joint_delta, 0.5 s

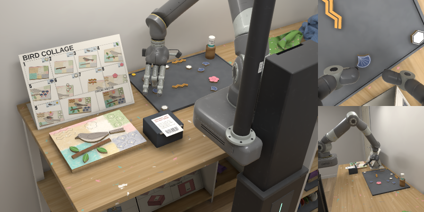R joints 32 50 40 104 -50 54 -124, 570 10 65, -11 8 -99, -71 69 13, 34, tips 0 -30 158, 30 125 157, 0 27 160, -30 122 159. Torso joints 849. Base. Camera -720 960 1136, 64 -48 -60, -58 -81 3

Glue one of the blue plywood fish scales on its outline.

R503515492498494478500500t500500500i500500501m500500500r500503497 B500500500
